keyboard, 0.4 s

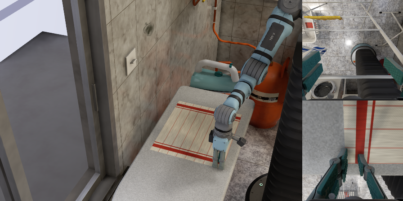R 243 1110 1108, 0 100 0, 38 0 93, 22. L 726 716 842, 0 100 0, -93 0 38, 120. Camera 2008, -1 59 81, 100 2 0

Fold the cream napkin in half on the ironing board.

R> d1 f1 w2 x11
